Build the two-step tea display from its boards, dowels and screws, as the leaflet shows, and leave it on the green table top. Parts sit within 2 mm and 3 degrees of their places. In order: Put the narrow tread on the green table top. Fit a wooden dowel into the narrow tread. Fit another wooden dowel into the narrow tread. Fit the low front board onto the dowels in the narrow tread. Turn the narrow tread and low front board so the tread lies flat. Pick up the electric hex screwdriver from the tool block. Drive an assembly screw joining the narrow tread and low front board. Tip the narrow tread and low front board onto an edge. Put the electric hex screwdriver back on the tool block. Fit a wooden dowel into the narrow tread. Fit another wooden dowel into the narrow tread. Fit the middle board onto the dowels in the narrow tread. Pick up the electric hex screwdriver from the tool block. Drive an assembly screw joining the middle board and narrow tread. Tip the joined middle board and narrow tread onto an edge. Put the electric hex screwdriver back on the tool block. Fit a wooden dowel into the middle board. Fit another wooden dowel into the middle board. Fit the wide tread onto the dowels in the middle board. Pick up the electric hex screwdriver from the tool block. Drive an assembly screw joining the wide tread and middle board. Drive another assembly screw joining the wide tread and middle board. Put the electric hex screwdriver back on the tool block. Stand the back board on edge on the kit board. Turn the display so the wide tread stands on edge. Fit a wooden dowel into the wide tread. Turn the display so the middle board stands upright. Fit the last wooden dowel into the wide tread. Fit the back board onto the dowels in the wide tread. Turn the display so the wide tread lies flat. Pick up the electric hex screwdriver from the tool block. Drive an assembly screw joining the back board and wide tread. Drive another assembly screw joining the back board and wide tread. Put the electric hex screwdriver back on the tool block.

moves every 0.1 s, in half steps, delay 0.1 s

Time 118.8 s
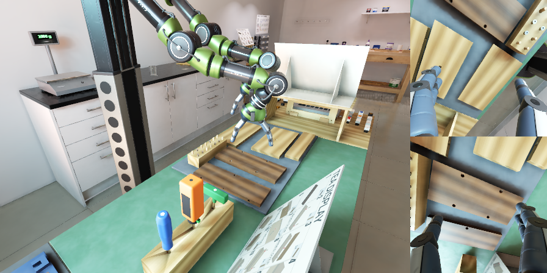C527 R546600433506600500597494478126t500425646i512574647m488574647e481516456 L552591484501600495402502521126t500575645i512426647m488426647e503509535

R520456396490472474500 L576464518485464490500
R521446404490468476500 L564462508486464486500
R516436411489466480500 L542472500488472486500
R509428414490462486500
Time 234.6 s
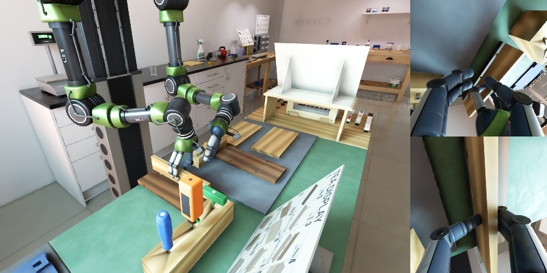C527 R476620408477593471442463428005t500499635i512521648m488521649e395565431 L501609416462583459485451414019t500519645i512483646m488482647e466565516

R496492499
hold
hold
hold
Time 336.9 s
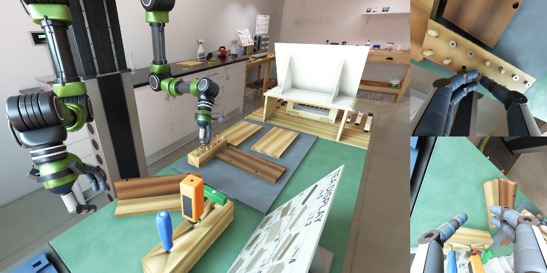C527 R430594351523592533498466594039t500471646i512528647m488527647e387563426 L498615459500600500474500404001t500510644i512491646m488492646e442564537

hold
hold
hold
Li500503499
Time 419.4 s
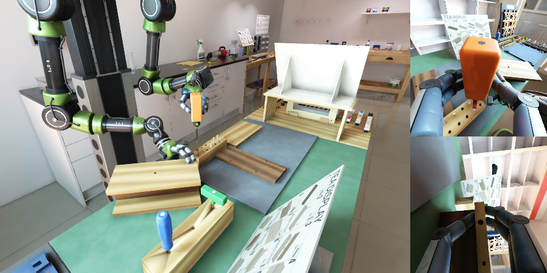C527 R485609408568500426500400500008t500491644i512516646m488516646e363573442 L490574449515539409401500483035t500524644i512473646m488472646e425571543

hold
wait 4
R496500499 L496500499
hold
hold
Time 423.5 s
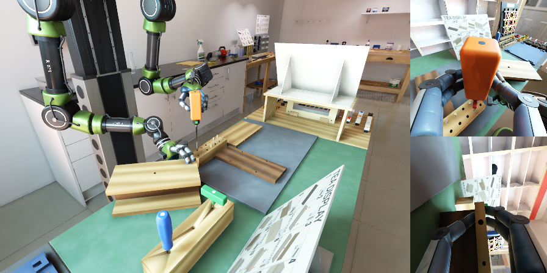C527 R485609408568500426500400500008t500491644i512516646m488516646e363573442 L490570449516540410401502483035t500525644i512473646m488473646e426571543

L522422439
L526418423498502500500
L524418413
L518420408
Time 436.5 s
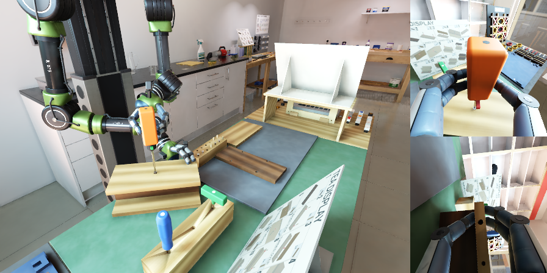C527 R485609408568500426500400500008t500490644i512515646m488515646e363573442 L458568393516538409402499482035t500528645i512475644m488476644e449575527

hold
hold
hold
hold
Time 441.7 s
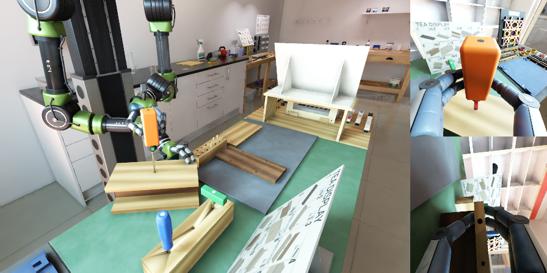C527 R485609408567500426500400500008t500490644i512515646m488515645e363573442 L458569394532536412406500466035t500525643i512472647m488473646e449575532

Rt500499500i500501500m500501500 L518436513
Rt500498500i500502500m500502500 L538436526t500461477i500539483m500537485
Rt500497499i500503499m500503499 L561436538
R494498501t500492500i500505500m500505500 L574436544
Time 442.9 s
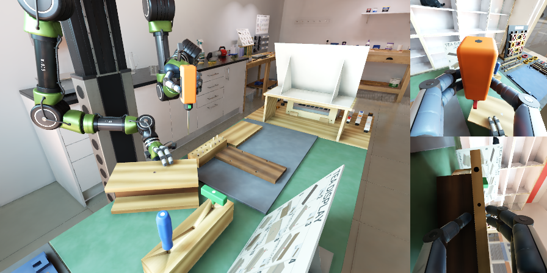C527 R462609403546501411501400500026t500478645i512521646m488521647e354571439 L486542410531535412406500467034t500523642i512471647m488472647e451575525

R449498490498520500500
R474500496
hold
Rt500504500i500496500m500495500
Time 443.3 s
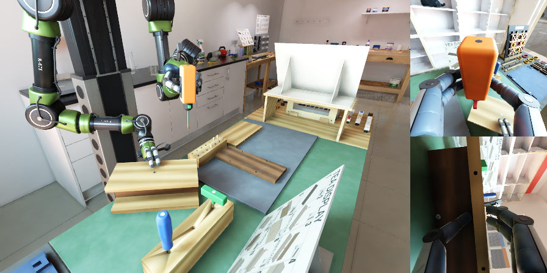C527 R456609402538500408501400500026t500478645i512521646m488521647e352570438 L486542410531535412406500467034t500523642i512471647m488472647e451575525

Rt500505500
Ri500495500m500494500
Rt500505500i500495500m500499500
Rt500505500i500498500 L497498504
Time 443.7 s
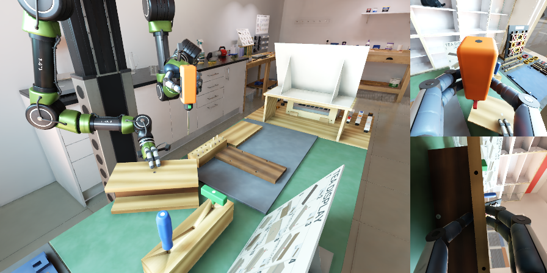C527 R456609402538500408501400500017t500483645i512517647m488517647e352570438 L486542410531535412406500467034t500523642i512471647m488472647e451575525

Rt500505500i500501500
Rt500505500
Rt500505500
Rt500507496i500491497m500491497
Rt500523486i500478491m500478490 Lt500462480i500540482m500538483
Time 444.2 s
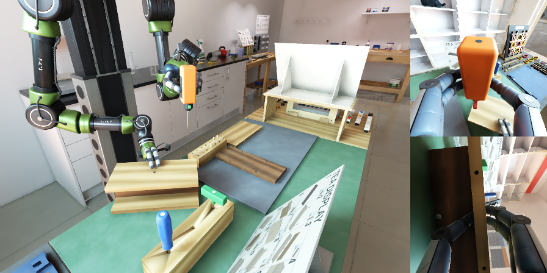C527 R456610402538500408501400500012t500489646i512518647m488517647e352570438 L486542410531535412406500467034t500523642i512471647m488472647e451575525

Rt500535474i500467483m500466482
Rt500537471i500466481m500465480
hold
Rt500536472
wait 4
Lt500463481i500540481
hold
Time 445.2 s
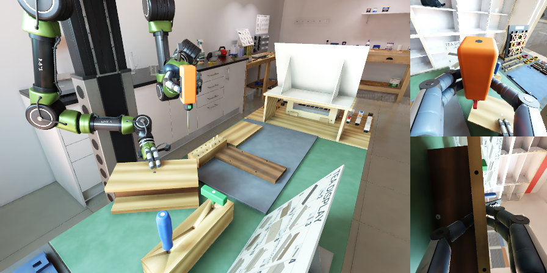C527 R456610401538500408501400501008t500491644i512516646m488515646e352570438 L486542410531535412406500467035t500524642i512472647m488472647e451575525

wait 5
L499496504
hold
hold
hold
R498476498515506496500
R500456490528510492500
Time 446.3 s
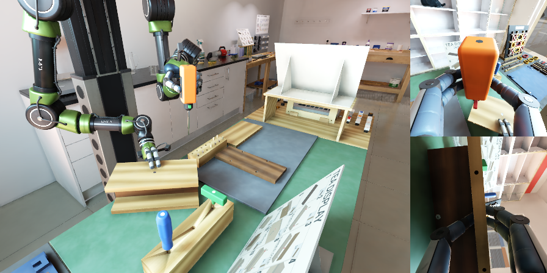C527 R456610401538500408501400501008t500491644i512516646m488515646e352570438 L486542410531535412406500467035t500524643i512472647m488472647e451575525

R500440486538514488500
R498442484538516488500
R500444484539516486500
R500448484536516487500t500534476i500466481m500465480
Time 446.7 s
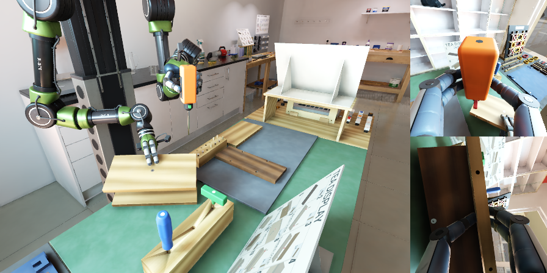C527 R455602399531517407494402480008t500491643i512516646m488516646e351570441 L486542410531535412406500467035t500524643i512472647m488472647e451575525

R500454484536514487500i500464479m500464479 Lt500463482m500538482
R498462484536514487500
R499468482536514487500
R499472482536516487500
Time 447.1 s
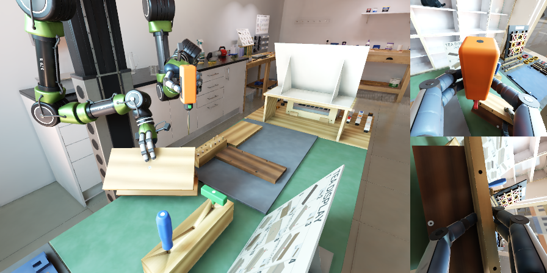C527 R455595396525538411484411458007t500492642i512516647m488516647e354571446 L486542410531535412406500467035t500525643i512472647m488473646e451575525

R499476482536516487500
R498480484536516487500
R498486484536514487500
R498490484536514487500
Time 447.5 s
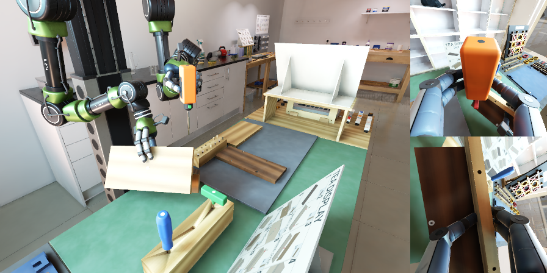C527 R455592392520558421471427438008t500491642i512516647m488516647e362573450 L486542410531535412406500467035t500525643i512473646m488473646e451575525

R499496482536514487500
R499498482538516488500
R499504482538516490500
R499508482538514488500
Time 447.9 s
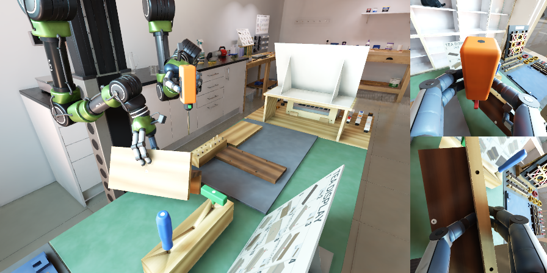C527 R455592388518572433462443427008t500491643i512515646m488516647e367574450 L486542410531535412406500467035t500525643i512473646m488473646e451575525

R497514481538514488500
R497516481538514488500
R497522481538516488500
R497526481536516487500i500467481
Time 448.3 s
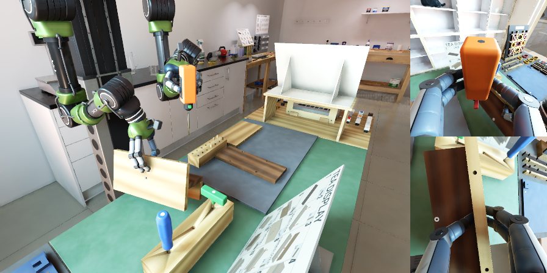C527 R455596385518585451451465420008t500490643i512514646m488515646e374574449 L486542410531535412406500467035t500525643i512473646m488473646e451575525

R497532481536514487500
R496534483534512489500
R496536485532512491500
R496534487528512490500
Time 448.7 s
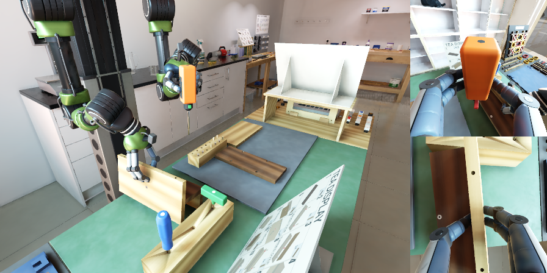C527 R455603381521593470442487419008t500489644i512514646m488514646e378575446 L486542410531535412406500467035t500525643i512473646m488473646e451575525

R497522493517508493500
hold
R500500502502500498500
hold
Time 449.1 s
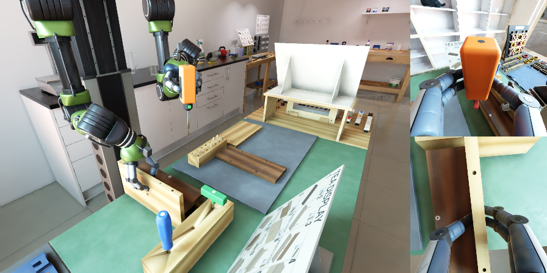C527 R455608380524595481438500422008t500489644i512514646m488514646e380575444 L486542410531535412406500467035t500525643i512473646m488473646e451575526

hold
hold
R500504502t500520489i500482492m500482492 L500492462500492500500
Rt500501500i500499500m500499500 L502490419500484500500
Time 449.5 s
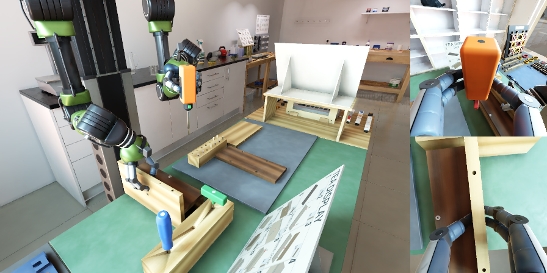C527 R455608380524595481438500421008t500489644i512514646m488515646e380575444 L486542410531535412406500466035t500525643i512473646m488473646e451575525

Rt500498500i500501500m500501500 L503498389500480500500
R500504502t500497500i500502500m500502500 L503512385502478500500
R500502502500500502500t500497500i500503500m500503500 L503528387502478500500
Rt500491500i500507500m500507500 L501536391502480500500
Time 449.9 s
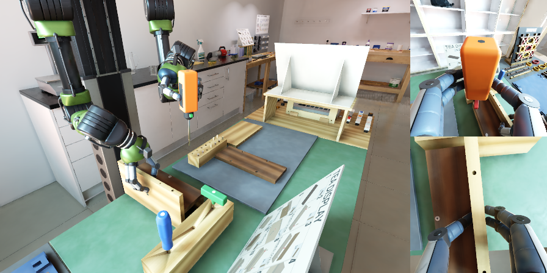C527 R455608379524595481438500421014t500486644i512517646m488517646e380575444 L487543391542536417411500455035t500525643i512473646m488474646e455573513

Rt500491501 L502544397500480500500
R497492506i500503500m500503500 L501548399500480500500
R490466511i500501500 L503554401500480498500
R483436516t500498500 L503560403500482498500
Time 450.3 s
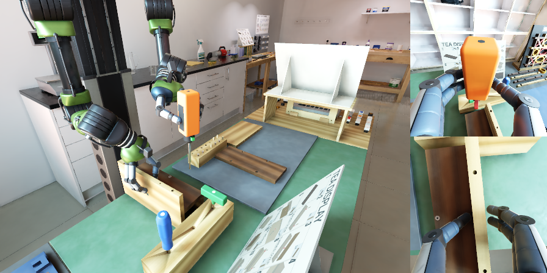C527 R455607380524595481438500421028t500478645i512523646m488523646e380575444 L488552371553537423418500443035t500525643i512473646m488474646e456570501

R477414517 L502568407500482500500
R470414514500502498500t500499500 L501574413502484500500
R451436488497508493500 L502578419502484500500
R431464461494514489500 L501578427500486500500
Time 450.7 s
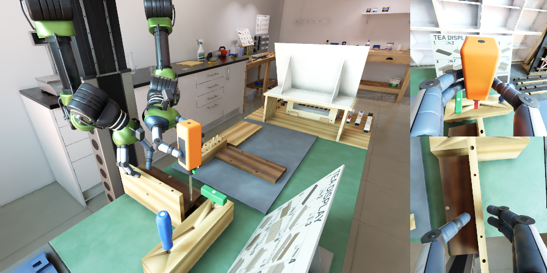C527 R450593382525595480437500422030t500476645i512523646m488523646e380575444 L489565354561538430424501435035t500525643i512473646m488474646e455565489

R418490441490520486500 L499554453
R415508436486524484500 L499526480500496500500
R426532444484528483500
R440550458482528485500
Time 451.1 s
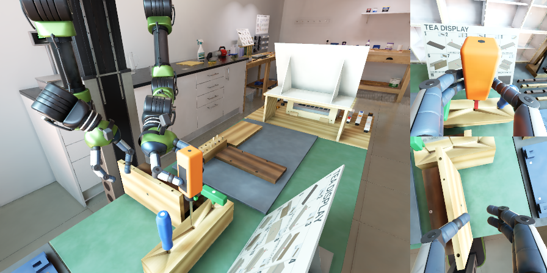C527 R434593370531590470427502432030t500476645i512523646m488523646e378574451 L489574345565538434428501430035t500525643i512473646m488474646e455560481

R463544476487520492500
L499496504t500462482i500538481m500537482
R496506497496504499500
hold
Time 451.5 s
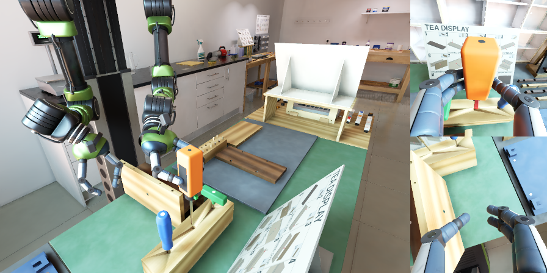C527 R430598366532587462421502438030t500476645i512523646m488523646e377574457 L489574346565538434428501431035t500526644i512473646m488474646e455560481

hold
hold
hold
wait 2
R501498504 L501496504
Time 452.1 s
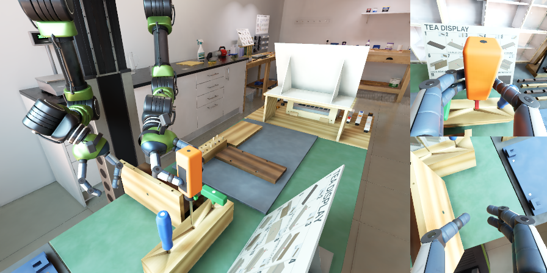C527 R430599366531587461421501439030t500476645i512523646m488523646e377574457 L489574346565538434428501431035t500527644i512474646m488475645e455560481

hold
R501498504
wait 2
L500498502
R499500504e500490500 Le500490498
Re499478504 Le500480500
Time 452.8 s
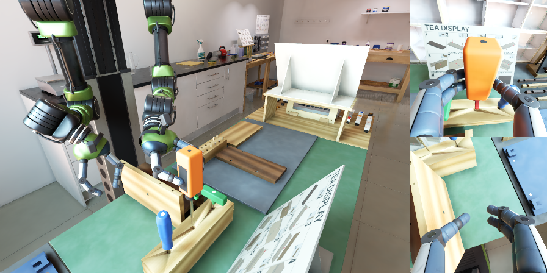C527 R430599366531587461421501439030t500476645i512523646m488523646e377574457 L490574346565538434428501431035t500527644i512474646m488475645e455560481

Re499466506 Le500468502
Re499462506 Le500464502
R500498502e499460506 Le500462500
Re499464504 Le500466500
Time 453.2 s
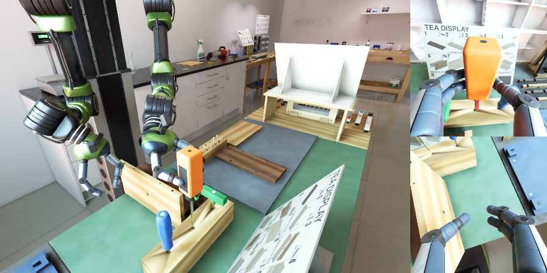C527 R430599366531587462421501439030t500476645i512523646m488523646e376567459 L490574346565538434428501431035t500527644i512474646m488475645e455554481

R500496502 L499496504
Re500486500 Le500486500
R499498504
hold
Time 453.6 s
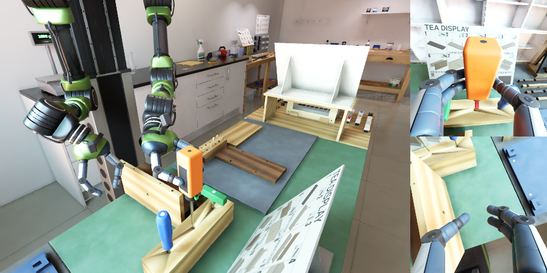C527 R430599366531587461421501439030t500476645i512523646m488523646e376564459 L490574346565538434428501431035t500527644i512474646m488475645e455551481

hold
hold
L499504506498500500500
L501514508496500497500
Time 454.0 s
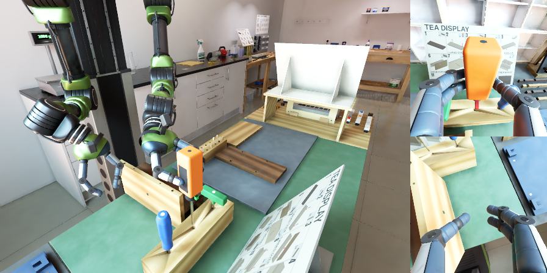C527 R430599366531587461421501439030t500476645i512523646m488523646e376563460 L490574346565538434428501431035t500527644i512474646m488475645e455551481

L501520508
L501518506
L499516504
L499516504
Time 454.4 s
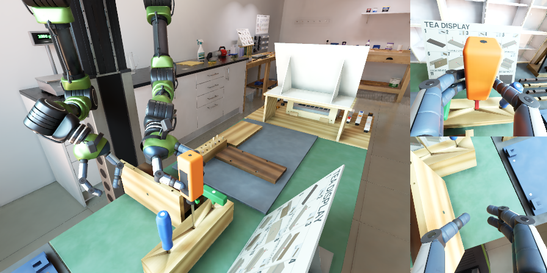C527 R430599366531587461421501439030t500476645i512523646m488523646e376563460 L490578346565537433428501431035t500527644i512474646m488475645e455551482

hold
hold
L497498504
hold
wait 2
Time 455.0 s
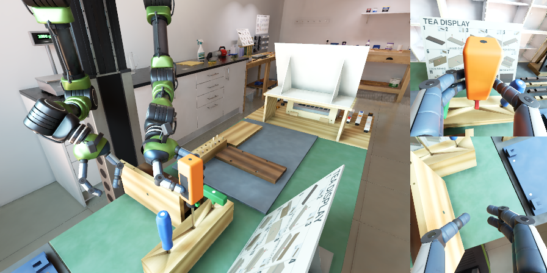C527 R430599366531587461421501439030t500476645i512523646m488523646e376563460 L490580346565537433428501431035t500527644i512474646m488475645e455551481

L499508504
L499518504
L500526502
L500528502
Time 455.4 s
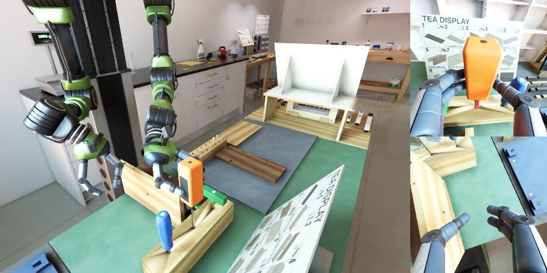C527 R430599366531587461421501439030t500476645i512523646m488523646e376563460 L490583346565537433428501431035t500527644i512474646m488475645e455551481

L500530502
L499532504
L499534504
L499534504
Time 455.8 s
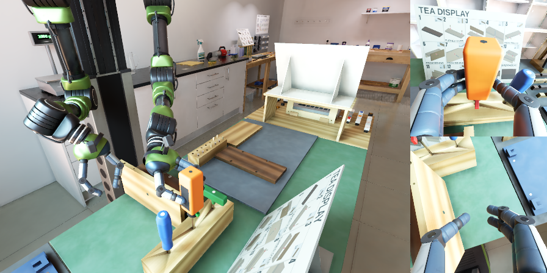C527 R430599366531587461421501439030t500476645i512523646m488523646e376563460 L490589346565537433428501431035t500527644i512474646m488475645e455550480

L499522504
hold
hold
L497498504
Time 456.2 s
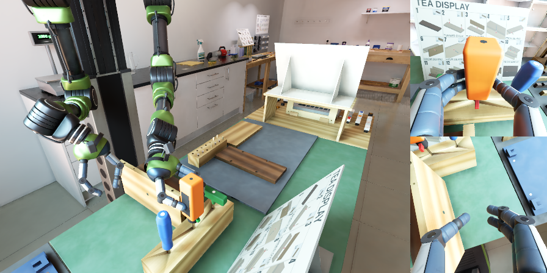C527 R430599366531587461421501439030t500476645i512523646m488523646e376563460 L490593346565537433428501431035t500527644i512474646m488475645e455550479

hold
hold
R518492464508498501500t500495500i500505500m500505500 Lt500468487i500528488m500527489
R532486434514498502500 Lt500489497i500510497m500510497
R530484436514498502500 Lt500501500i500499500m500499500
